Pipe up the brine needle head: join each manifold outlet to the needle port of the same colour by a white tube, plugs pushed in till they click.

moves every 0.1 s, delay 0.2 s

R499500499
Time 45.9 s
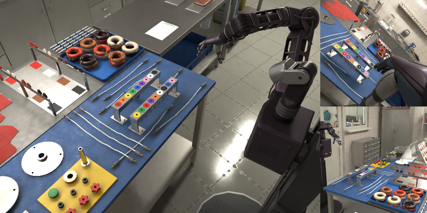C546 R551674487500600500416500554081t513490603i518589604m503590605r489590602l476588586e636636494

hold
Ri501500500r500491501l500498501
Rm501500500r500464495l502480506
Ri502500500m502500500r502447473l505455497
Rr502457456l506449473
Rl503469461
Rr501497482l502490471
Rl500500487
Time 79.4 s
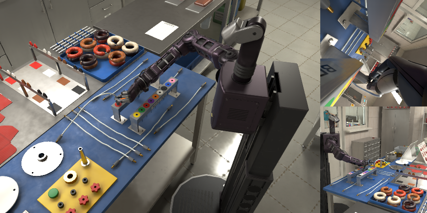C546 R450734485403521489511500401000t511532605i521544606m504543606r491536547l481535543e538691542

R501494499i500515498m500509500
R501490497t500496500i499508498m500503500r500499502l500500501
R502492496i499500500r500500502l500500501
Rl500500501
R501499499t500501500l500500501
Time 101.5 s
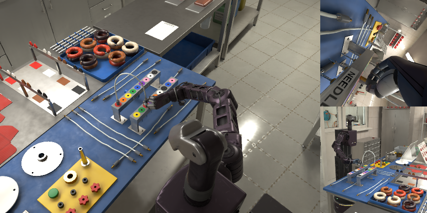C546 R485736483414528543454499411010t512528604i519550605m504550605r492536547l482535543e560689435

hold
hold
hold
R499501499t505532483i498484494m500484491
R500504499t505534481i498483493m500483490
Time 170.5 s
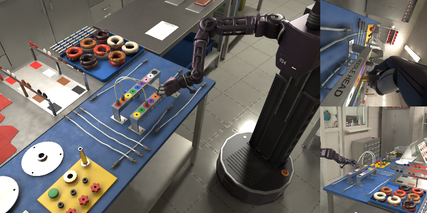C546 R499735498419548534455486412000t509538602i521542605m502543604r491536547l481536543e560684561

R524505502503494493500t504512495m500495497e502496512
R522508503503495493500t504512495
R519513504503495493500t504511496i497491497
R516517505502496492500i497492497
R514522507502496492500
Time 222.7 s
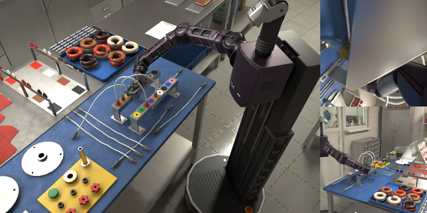C546 R461739501427521435565494424010t510529604i517550605m505551604r492536547l482535543e531694563

hold
R499503499
hold
hold
hold
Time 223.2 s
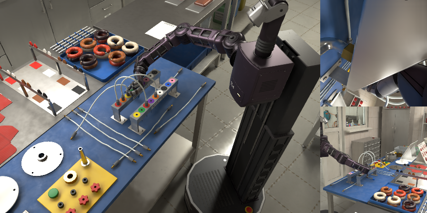C546 R461739502427521435565494424009t509528604i518550605m500551604r492536547l482535543e531694563

R500502499t505519493i500489496m503491496
R500501498t499500500i500499500m500499500
R500500498t500498500i500502500m499502500
R501499498t500497500i499504500m498504500
Rt501497500i499504500
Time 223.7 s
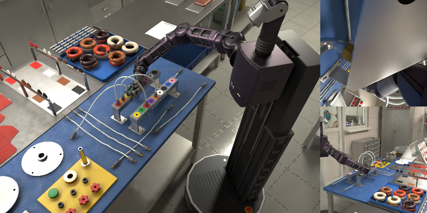C546 R461739501427521435565494424011t509527604i518550605m501551605r492536547l482535543e531694563

Rt501497500
Rt501497500i500501500m501499500r500499501l500500501
R501499499t502499500i502500500m503500500
R500496499501500500500t502500500i502501500m504500501r500499505l500498504
R499493498502500501500t502501500i502501500m503501501r500499504l500499503
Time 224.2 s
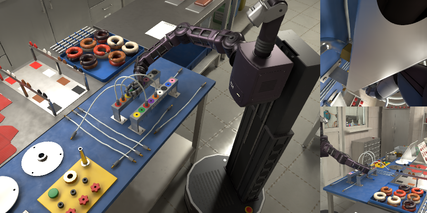C546 R461739501427521435565494424020t509522604i517555605m499554605r492535547l482535543e531694563

R499486497504500501500t502501500m503501500l501498503
R498482496504500502500r500500502l501499503
R498482496504500501500m502501500
R497487496r500500502
Rr500500502l500500501
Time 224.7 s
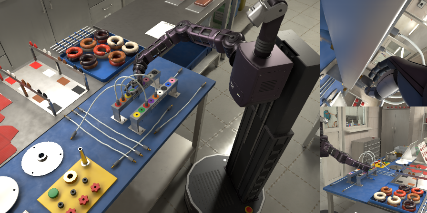C546 R461735500426523436565498424020t512523604i520555605m504555605r492534552l482533548e532691565

R500498498
hold
Rt500505500i500495500m500495500r500500501
hold
Rt500505500i500495500m500495500
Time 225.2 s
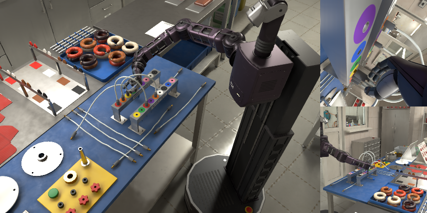C546 R460732500426524437565500424020t512523604i520555605m505556605r492534555l482532550e532689565

Rt500504500i500495500m500495500
Rt500504500i500495500m500495500
Rt500504500i500494500m500495500
Rt500505500i500494500m500495500
Rt500505500i500494499m500495500
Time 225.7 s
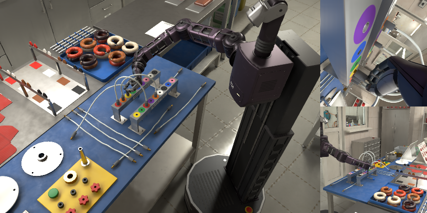C546 R460732500426524437565500424005t512530605i520547606m505547605r492534555l482532550e532689565

Rt500506500i500498499m500494500
Rt500503499m500493499
Rt501509497i498494498m499495497
Rt501514495i498491497m499494496r500500497l500501498
Rl501500498
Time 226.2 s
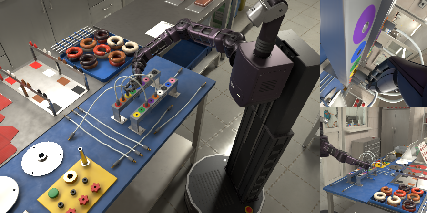C546 R460732500426524437565500424001t512530606i521545606m506543607r492534555l482532550e532689565

Rl501500498
Ri497492497m499494497r500500498l501500498
Rt502515495i497491497m499493496r500500498l500500498
Rt502517494m499492496r500500498l500500498
Rt502520493i496489496m499491495r500500498l500500498
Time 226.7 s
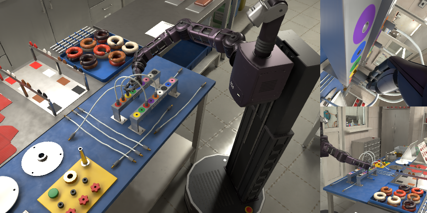C546 R460732500426524437565499424000t512532605i521544606m505542606r492534552l483533547e532689565

R500502500t502521492i496488495m499491495r500500498
R500505500t502522491i496488495m499491495r500500498l500501498
R501508501e498501498
R501512502m497490495r499501498e497501497
R500514502t503522491m497491495l500501499e498503497
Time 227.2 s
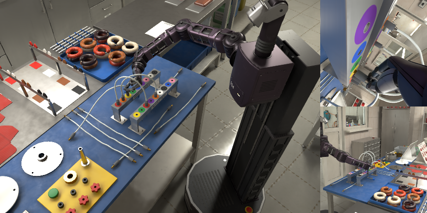C546 R460732500426524437565499424000t512532605i522543606m507541605r492534549l482533544e531690565

R500516501
R500518501r500501499
R498516502l500501500
Rr500501500
Ri497488495r500501500
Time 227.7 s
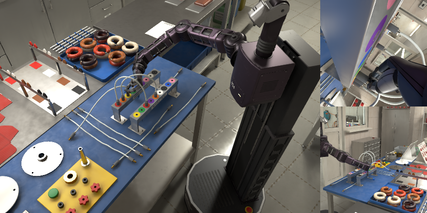C546 R460734500426522436565499424000t509533605i520543606m507540605r491535547l482535543e531690564

hold
hold
Ri496491496
hold
hold
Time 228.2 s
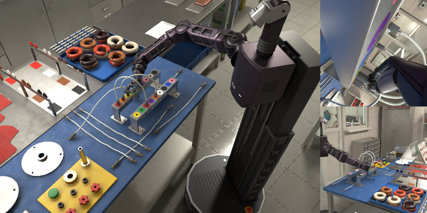C546 R460734499426522436566499424000t509533605i521539605m507541605r492536547l482535543e530691563

hold
hold
hold
R499513505t505519493i497494497m498493496
R499511505t504507497i499502500m499502499r500500501l500500502
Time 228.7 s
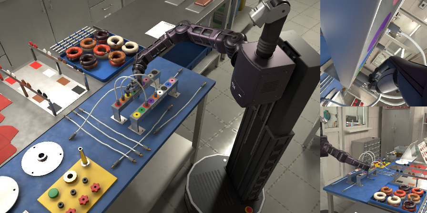C546 R460734499426522436565499424000t509533605i520539605m507540605r492536547l482535543e530691563

R500507505t504492500i500514501m499513500r500498505l501497504
R501502503t504485500i501515500m500518500r500498507l501498506
R503497502t503484500i501518499m499515500
R503491500t501490500i500513498r500500504l500500503
R504489498t500497500i500506500m499503500
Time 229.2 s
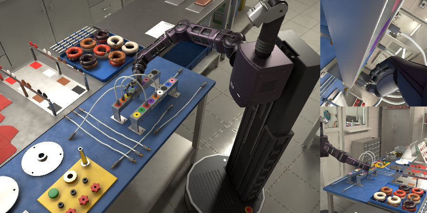C546 R460735500426524437565499424017t513525604i520554605m506555605r492534553l482533548e531690564

R502493497i500500501
R501497498i500497501
R501499500
R504498502
R507495505
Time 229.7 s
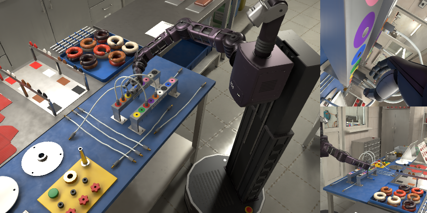C546 R461732500426524437565500424029t513519604i520560605m505560605r492534555l482533550e532689565

R511491509500501500500
R514486513500502500500
R515479519499507500500
R515471525498512501500
R514462531497520501500
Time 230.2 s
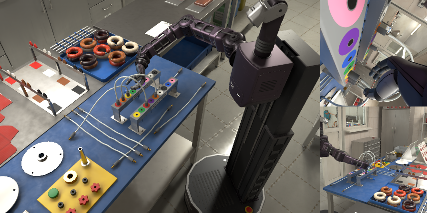C546 R465728505425524438564499423028t513519604i520560605m505560605r492534555l482533550e536686569

R512454537496526501500
R510450539495530501500
R508448540495531502500
R506448540496532503500
R505450539496531503500
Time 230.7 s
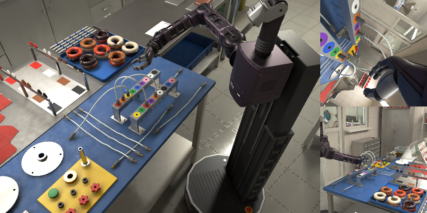C546 R469708522407520470530495405028t513519604i520560605m505560605r492534555l482533550e557677581

R505456535497528503500
R504463530497524502500
R503473521498518502500
R501482513499511501500
R500492505500505501500
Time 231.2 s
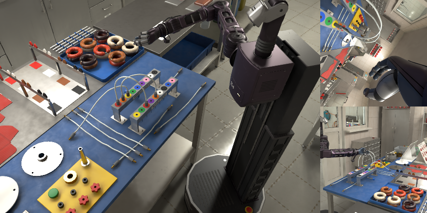C546 R472687541402516513485490402028t513519604i520560605m505560605r492534555l482533550e577675585

hold
R500499499
R500500499
hold
hold
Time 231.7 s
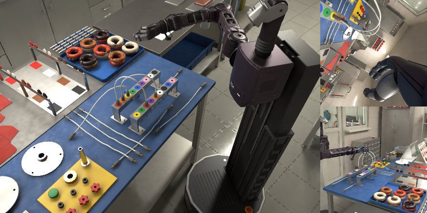C546 R472684544403515520478489403028t513519604i520560605m505560605r492534555l482533550e579678585

hold
hold
R498500498
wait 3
R500500498
hold
B501501499
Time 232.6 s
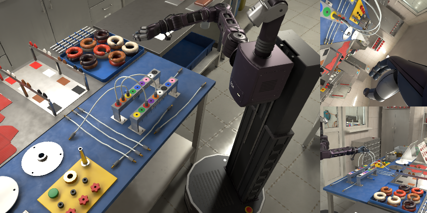C546 R471684544403515520478489403028t513519604i520560605m505560605r492534555l482533550e579678585

B503504497
B506510494
B509516491
B512522487
B515527483
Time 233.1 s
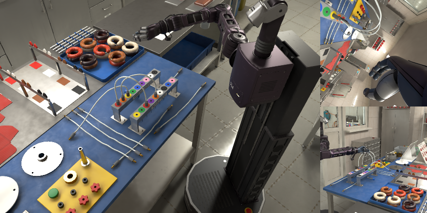C546 R471684543403515521477489403028t513519604i520560605m505560605r492534555l482533550e579678583

B519532480
B522537477
B525542474
B528546471
B531550469
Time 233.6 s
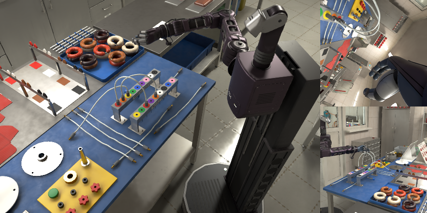C546 R471684534405515528471489405028t513519604i520560605m505560605r492534555l482533550e581678569

B532553467
B534556465
B536560462
B538562460
B539563460
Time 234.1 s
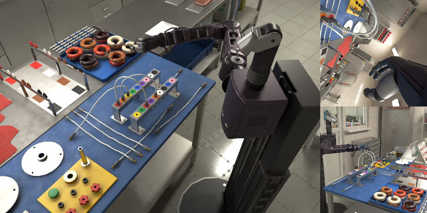C546 R470684520409515539460489409028t513519604i520560605m505560605r492534555l482533550e583678543

B540564460
B541566459
B541567458
B541566458
B540565458
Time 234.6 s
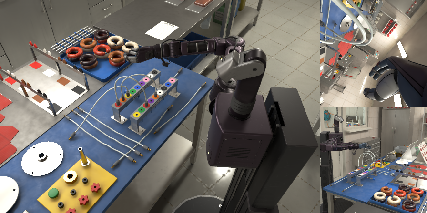C546 R465684503415515551447489416028t513519604i520560605m505560605r492534555l482533550e580678509

B540565459
B539563460
B538561462
B536558463
B534556465
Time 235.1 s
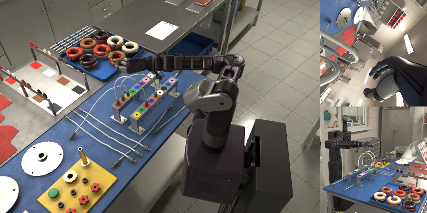C546 R458684487424515563435489425028t513519604i520560605m505560605r492534555l482533550e573678476

B532553467
B529548470
B527545472
B524541474
B521536477
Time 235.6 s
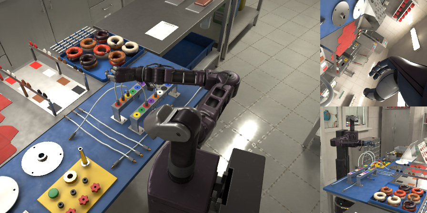C546 R451684474432515572427489433028t513519604i520560605m505560605r492534555l482533550e564678449

B518530481
B515525485
B512520488
B508514491
B505509494
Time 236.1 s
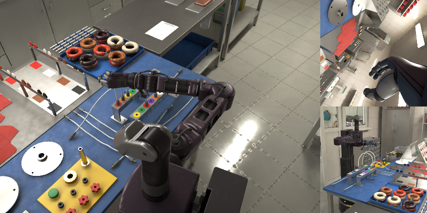C546 R446684468437515576422489438028t513519604i520560605m505560605r492534555l482533550e556678433

hold
hold
hold
R494502496499501499500
R486504491497503497500
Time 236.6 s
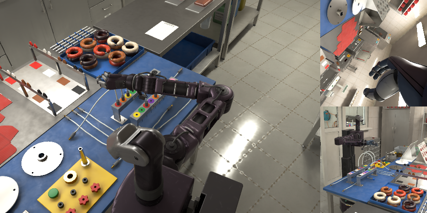C546 R445684466438515577421489439028t513519604i520560605m505560605r492534555l482533550e554678429

R473508483495506495500
R463512477492509493500
R452515471490512492500
R445517467488514492500
R441519465486515492500
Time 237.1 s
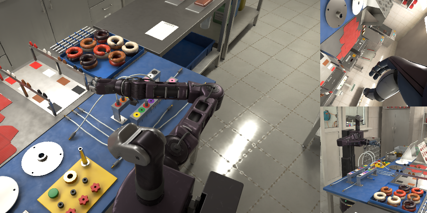C546 R435688460447525581415490447028t513519604i520560605m505560605r492534555l482533550e546681435

R439520463484516492500
R438521463484517492500e398467504
R438521462484517493500e398475491
R438521462483516494500e406484481
R440521463483516496500e417493474
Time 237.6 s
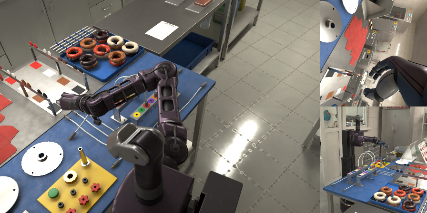C546 R408698444473550582404493473028t513519604i520560605m505560605r492534555l482533550e505664445

R446521467483516497500
R455521475483517498500
R472524489483520499500e460505476
R488527504482523501500e475505484
R509530521483526503500e495503497
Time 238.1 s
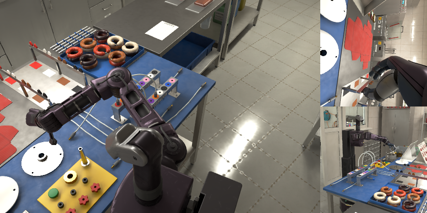C546 R383710429499573568400496503028t513519604i520560605m505560605r492534555l482533550e466661433

R525532533483528504500e510509509
R536534542483531506500e521514517
R539535544483531507500e527519520
R539534543485531509500e528521519
R537532541487529509500e529521517
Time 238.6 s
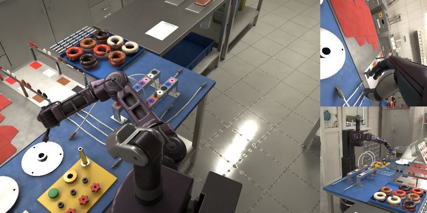C546 R391726442519590540412497548028t513519604i520560605m505560605r492534555l482533550e464665432

R534529537489527510500e527517514
R530526532491523509500
R522518522494516507500
R514512513496510505500
R506504505498505502500
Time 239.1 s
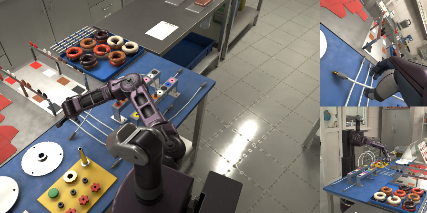C546 R407741459516598512442500581028t513519604i520560605m505560605r492534555l482533550e477674440

R503501501
hold
hold
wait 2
R501498498
hold
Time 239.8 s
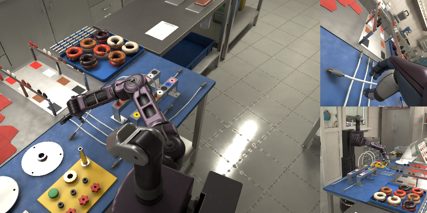C546 R409743462514599508447501585028t513519604i520560605m505560605r492534555l482533550e480676441

hold
R501499499
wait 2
R493505494502497499500
R485511489503493496500
R474519483505488494500
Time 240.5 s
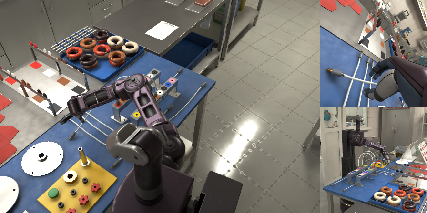C546 R410743462514599508447500585028t513519604i520560605m505560605r492534555l482533550e480676441

R469523480506486493500
R471528480506488494500
R479529484505492496500
R489528491503495498500
R498524497
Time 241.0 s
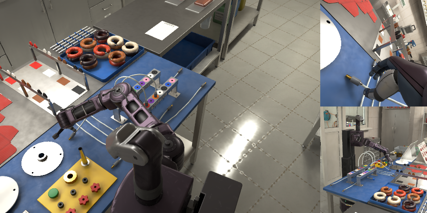C546 R398753455521596519433500574028t513519604i520560605m505560605r492534555l482533550e468681435

R502517501e495507496
R503512501e498504498
hold
R501502499
hold
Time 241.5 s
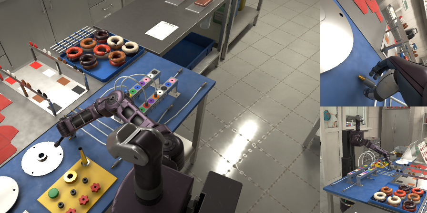C546 R397763454522595522431499572028t513519604i520560605m505560605r492534555l482533550e463687431

Rt500505500i500495500m500496500
hold
Ri500495500m500496500
Rt500504500i500495500m500496500
Rt500504500i500495500m500496500
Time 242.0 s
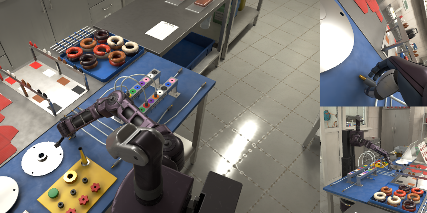C546 R397763454522595522431499572020t513523604i520555605m505556605r492534555l482533550e463687431

Ri500495500m500495500
Rt499500500i500498500m500495500
Rt500499500i500500499m500495500
Rt501510497i499495498m500497498r500500499
Rt502521493i498490497m500495497r500500497l500500498
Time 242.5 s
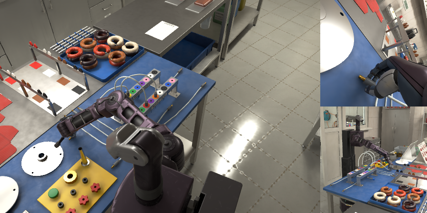C546 R397763454522595522431499572014t513524605i520551606m505551606r492534555l482533550e463687431

Rt503528489i498487496m499491495
Rt503525490i498487495m499490495l501500498
Rm499489495r500500498l501501498
Ri497486495r500500498
Ri497487495r500500498l500500498
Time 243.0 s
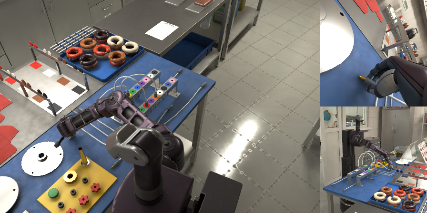C546 R397763454522595522431499572010t513527604i521550605m505551605r492534553l482533548e463687431

hold
R501498499r500500498l500500498
R501495499
R501489499
R500483498r500501498l500501499
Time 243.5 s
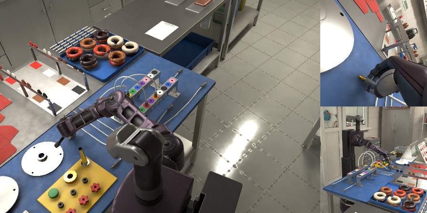C546 R397763454522595522431499572010t513527604i520550606m505551605r492534550l482534545e463687431

R503476496500498500500
R508470493500494500500
R515467489499488500500
R522466485498482500500
R529466480497475500500i498486494r499501499l500500499
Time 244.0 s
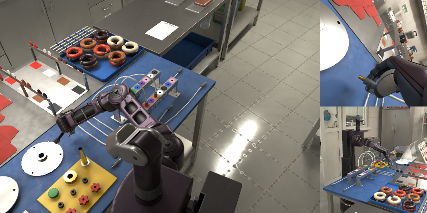C546 R398753453520595523427499569010t513527604i520550606m505551605r492535548l482535543e467682434

R536466475497469500500e557477520
R540467472497465500500e563478517
R542468470496464499500
R542468470496464499500
R541468471496464498500
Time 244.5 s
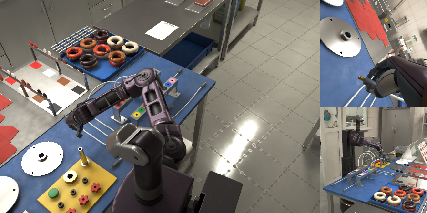C546 R413737443509596526404501529010t512527604i521549605m505551605r491536547l482535543e489671444

R540469472496465498500
R539470472497465497500
R535472474497468498500
R530476478498472498500
R522482483498479498500
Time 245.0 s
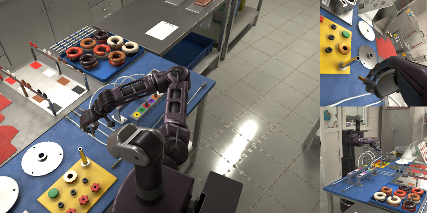C546 R432722430497597523404504472010t512527604i522549605m505551605r491536547l482535543e517669445

R515488488498486498500
R507493493499492499500
R503497497
hold
hold
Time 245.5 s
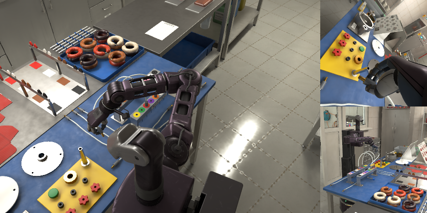C546 R441716424493598519415505447010t512527604i522549605m505551605r491536547l482535543e527671443

R499500499500500499500
Rt505525490i496486494
hold
hold
R500499499
B499498497
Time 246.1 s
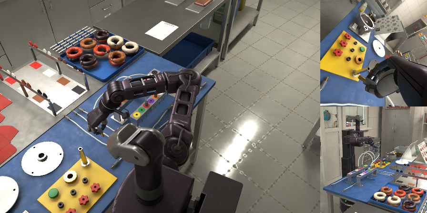C546 R441716424494598519415505447010t513527605i521549605m505550605r491536547l482535543e526671443

B496490490
B490479479
B485467467
B480458458
B476450451
